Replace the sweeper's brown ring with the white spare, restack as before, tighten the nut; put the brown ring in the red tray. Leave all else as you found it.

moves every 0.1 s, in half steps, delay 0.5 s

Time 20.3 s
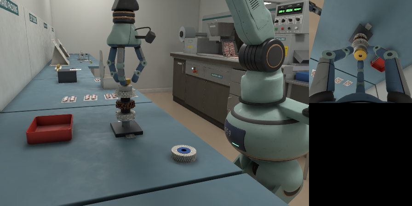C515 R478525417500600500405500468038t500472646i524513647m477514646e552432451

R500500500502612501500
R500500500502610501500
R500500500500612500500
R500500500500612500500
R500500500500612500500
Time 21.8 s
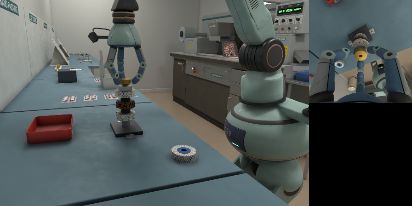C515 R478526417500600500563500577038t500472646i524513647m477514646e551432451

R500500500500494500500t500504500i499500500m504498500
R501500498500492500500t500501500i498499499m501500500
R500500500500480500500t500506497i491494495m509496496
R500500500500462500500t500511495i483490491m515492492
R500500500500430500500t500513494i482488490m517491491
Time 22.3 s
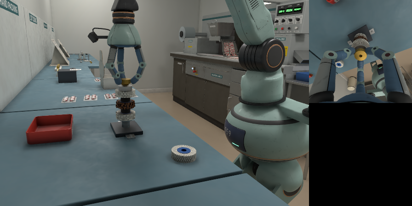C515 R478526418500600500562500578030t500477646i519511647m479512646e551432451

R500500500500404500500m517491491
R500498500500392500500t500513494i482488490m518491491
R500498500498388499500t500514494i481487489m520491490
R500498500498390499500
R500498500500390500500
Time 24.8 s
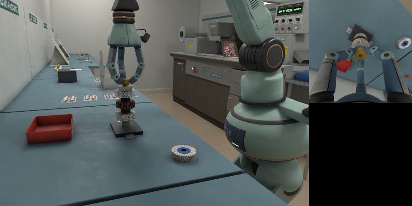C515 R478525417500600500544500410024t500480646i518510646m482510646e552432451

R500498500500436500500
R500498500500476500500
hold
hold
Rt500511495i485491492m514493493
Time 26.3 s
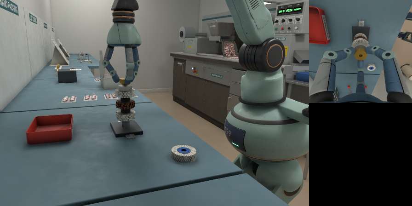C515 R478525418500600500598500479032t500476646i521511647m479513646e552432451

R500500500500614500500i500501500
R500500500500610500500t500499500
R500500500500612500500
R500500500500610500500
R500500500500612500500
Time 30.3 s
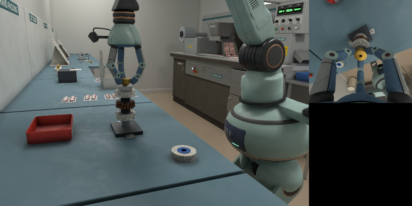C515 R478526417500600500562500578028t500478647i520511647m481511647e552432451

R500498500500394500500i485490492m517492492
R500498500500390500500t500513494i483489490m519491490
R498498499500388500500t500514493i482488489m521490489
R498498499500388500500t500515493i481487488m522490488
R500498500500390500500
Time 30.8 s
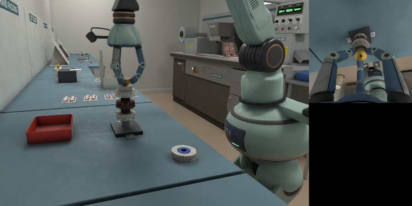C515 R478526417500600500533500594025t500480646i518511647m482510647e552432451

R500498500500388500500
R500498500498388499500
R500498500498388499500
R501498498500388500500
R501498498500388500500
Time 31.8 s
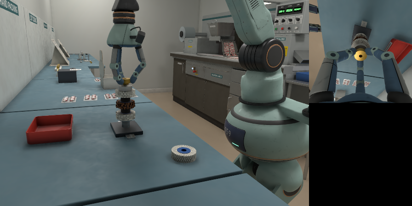C515 R478526418500600500401500484024t500480646i517511646m482510646e552432451

R503498499500390500500
R502498501500386500500
R502498501500388500500
R502498501500388500500
R502498501500388500500
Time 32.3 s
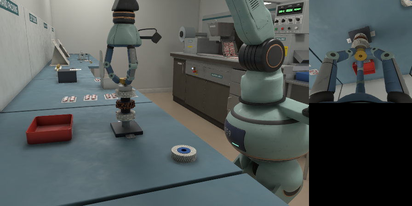C515 R478526418500600500464500407024t500480646i518511646m482510646e552432451

R502498501500390500500
R502498501500390500500
R502498501500388500500
R500498500500394500500
R499498502500434500500
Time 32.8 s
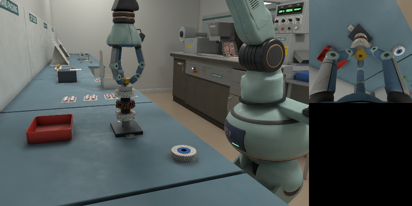C515 R478525417500600500562500421024t500480646i518510646m483510646e552432451

R499498502500476500500
hold
hold
Rt500511495i485490492m517493492
R499498502500506500500t500504499i495496498m506498498
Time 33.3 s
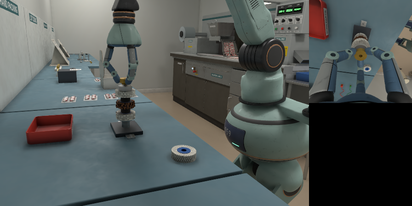C515 R478525417500600500599500511024t500480646i518510646m483510646e552432451

R499498502500524500500t500499500i501500500m499500500
R499500502500544500500t500497500i503502500m497501500
R500500500500570500500t500495500i504503500m496502500
R502500501500592500500t500494500i504504500m495503500
R502500501500602500500i503502500m496502500
R500500500500602500500
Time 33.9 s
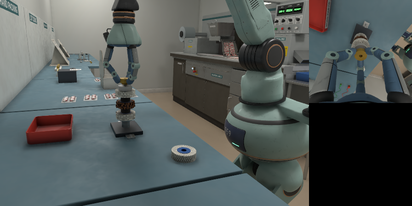C515 R478525417500600500598500520025t500480646i518510647m482511647e552432451

R498500499500602500500
R500500500501604498500
R500500500501602498500
R500500500502602501500
R500500500502604501500
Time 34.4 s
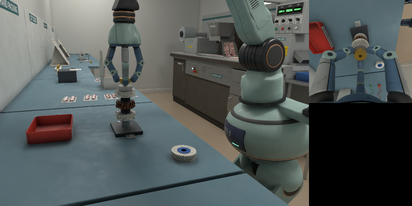C515 R478525418500600500588500453038t500473647i523514647m477514647e552432451

R500500500500604500500
R500500500500602500500
R500500500500602500500
R500500500500602500500
R500500500500602500500
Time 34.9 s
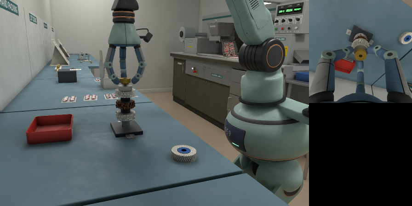C515 R478525418500600500513500401039t500472647i524514647m476514647e552432451

R500500500500602500500
R500500500500602500500
R500500500500604500500
R500500500500604500500
R500500500502602501500
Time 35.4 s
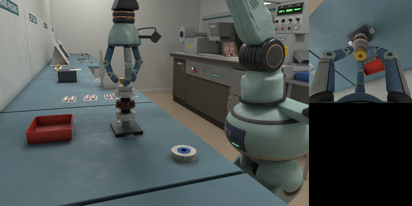C515 R478525417500600500426500433039t500472647i524514647m476514647e552432451

R500500500502594501500
R500500500499560502500
hold
hold
R500500500500500500500
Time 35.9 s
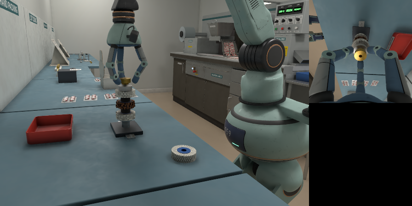C515 R478525417500600500403500523039t500472647i524514647m476514647e551432451

hold
Rt500505500i495497500m505497500
R500500500500498500500
Rt500505500m505497500
R500500500500498500500t500505500i495497500m505497500
R500500500500496500500t500505500i495497500m501499500
R500500500500494500500t500501499i499499499m502499499
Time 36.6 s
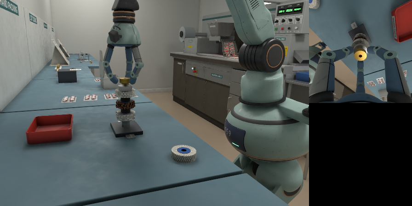C515 R478525418500600500422500563039t500472647i524514647m476514647e552432451

R500502500500490500500t500506497i492495495m510495495
R500502500500480500500t500511495i486491492m517491492
R500500500500462500500t500512495i485491492m517491492
R501498498500434500500
R501498498500412500500
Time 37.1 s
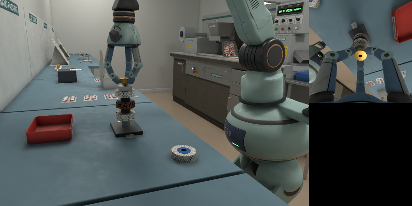C515 R478525418500600500421500562027t500478647i519511647m480511648e552432451

R500498500500402500500
R500498500500396500500t500512495i484490492m518492491
R500500500500396500500t500513494i482488490m520491489
R500500500501396498500t500515493i480487489m522490488
R500498500501398498500
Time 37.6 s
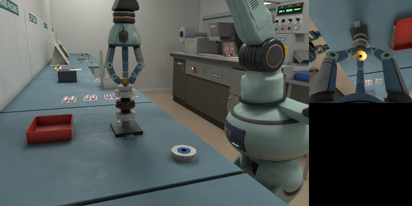C515 R478525418500600500406500534025t500480646i517511646m482510647e552432451

R501498498500398500500
R501498498500398500500
R500498500500396500500
R500498500500398500500
R502498501500396500500
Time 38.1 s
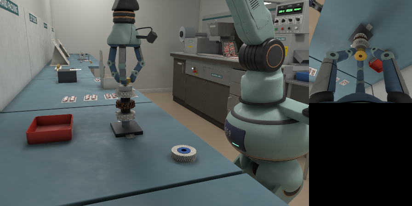C515 R478525418500600500417500444024t500480646i517510646m482510646e552432451

R502500501500396500500
R500500500500398500500
R500498500500398500500
R500498500500398500500
R500500500500398500500
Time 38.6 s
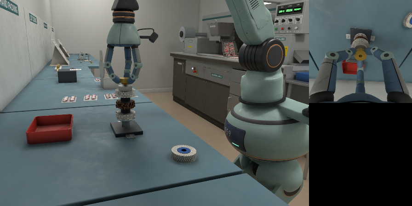C515 R478525417500600500498500400024t500480646i517510646m482510646e552432451

R500500500500398500500
R500500500500398500500
R500498500500404500500
R500496500500440500500
R500494500500478500500
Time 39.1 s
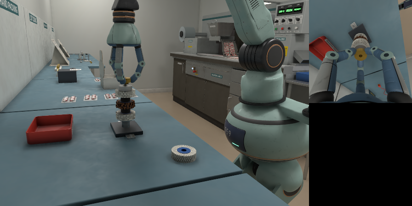C515 R478525417500600500581500441024t500480646i518510647m483510646e552432451

Rt500513494i482490489m517492491
Rt500510496i484492492m514494494
hold
hold
R500490500500502500500m514493493
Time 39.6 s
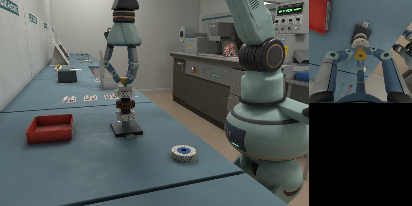C515 R478525417500600500598500520024t500480646i518510647m483510646e552432451

R501478503500504500500
R505474513500506500500
R512476527500508500500t500511495i483491491m516492492
R521482548500512500500t500513494i481490490m518491491
R529490565500516500500t500514493i479489488m519490489
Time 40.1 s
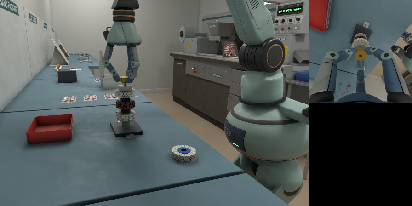C515 R478524417500600500598500521025t500479646i518510647m483511647e552432451

R532502577500518500500t500515493m520490489
R534520582501520498500i478489487
R530548572501518498500
R524574551500516500500
R515590535502512501500
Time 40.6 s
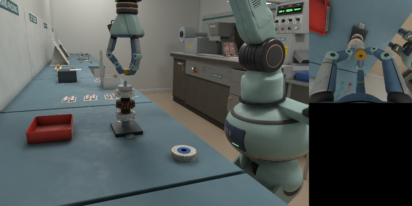C515 R481519423500600500599500515025t500480646i518510647m483510647e557428454

R510594522503508499500
R505590513500506500500
R504582506500506500500
R503572503
R502560501500504500500
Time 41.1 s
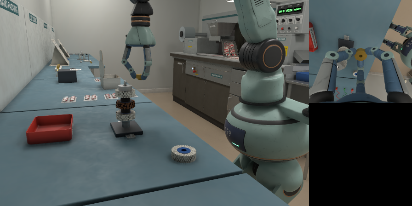C515 R489528442500600499600500498024t500480646i518510646m483510646e563425460

R502548501500504500500
R500536500499504502500
R500524500499504502500
R500514500500504500500
hold
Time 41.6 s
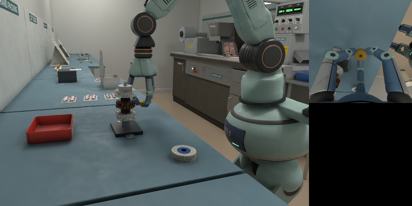C515 R490552445500600500600500492024t500480646i518510646m483510646e552430459

hold
hold
hold
R500500500500502500500t500507497i489494495m511495495
Rt500499500i499500500m501500500
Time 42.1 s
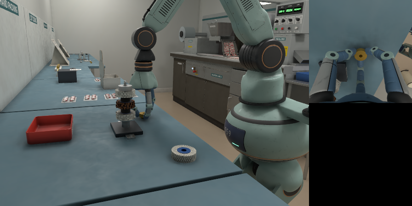C515 R491561446500600500599500488024t500480646i518510646m483510646e547434458

R500498500500502500500t500498500i502501500m498501500
R500496500t500496500i503502500m497502500
R500486500t500490500i509505499m490505499
R500474500t500477500i520512499m480512499
R500458500500498500500t500481500i517510500m483510500
R498442499t500488500
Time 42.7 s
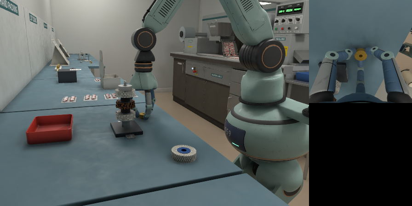C515 R490561446500600500599500487026t500479646i519510647m482511647e546434457

R499422497i504502500
R498408495500498500500
R494404489500496500500
R490404478500494500500
R483408462501490498500
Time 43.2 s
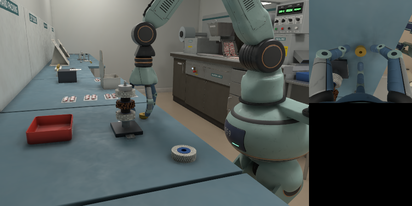C515 R491555446500600500599500487063t500459646i534520647m466520646e550432458

R478420449501488498500
R469450430500484500500
R463480414500482500500
R462502412500484500500
R466518422500486500500
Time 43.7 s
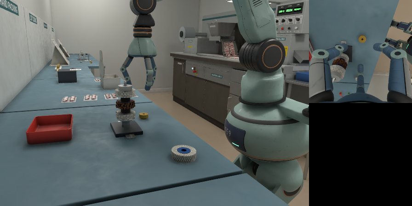C515 R489531443499600500599501490071t500456646i538522647m462522647e562425460

R479538452498490499500
R493554482
R499552497499498502500
R500544500
R500530500
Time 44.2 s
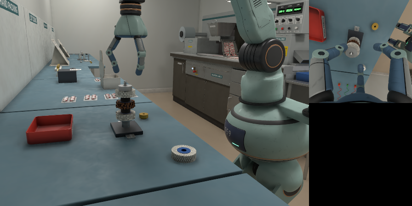C515 R481520424500600501600500504071t500456646i538522647m462522647e557428454

R502522501
hold
hold
hold
Rt500505500i496498500m504497500
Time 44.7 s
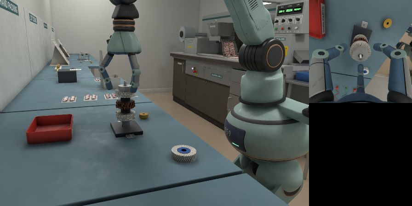C515 R478531417500600500600500509071t500456646i538522647m462522647e550433450

R500500500500498500500
Rt500505500i496498500m504497500
Rt500505500i496498500m504498500
Rt500505500i496498500m505498500
Rt500505500i496497500m505498500
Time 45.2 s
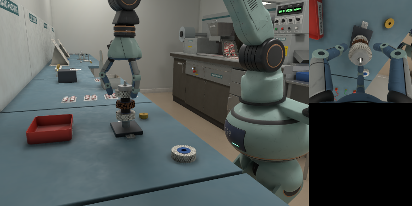C515 R478534417500600500600500509071t500456646i538522647m462522647e549434450

Rt500505500i496497500m504497500
Rt500505500i496497500m504497500
Rt500499500i495498500m504497500
R500500500t500501500i499500500m501500500
Rt500505498i494497498m506497498
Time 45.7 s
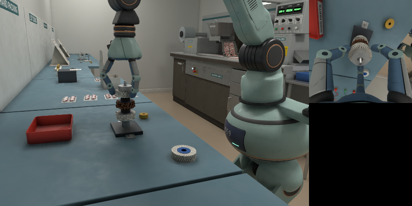C515 R478534417500600500600500510057t500465646i532519647m468518647e549434450

Rt500511497i490494496m511494496
Rt500513496i486492494m514492494
Ri486492495
R500494500m513492495
R500486500
R500474500500502500500
R500464500
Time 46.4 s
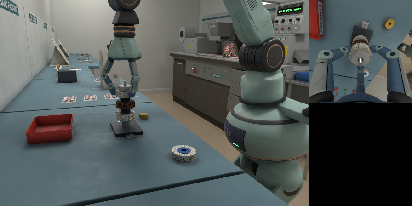C515 R478534417500600500600500510048t500468646i528516646m472516646e549434450

R500456500
R500454500
R491458507500502500500
R474466519500506500500
R453476532500510500500
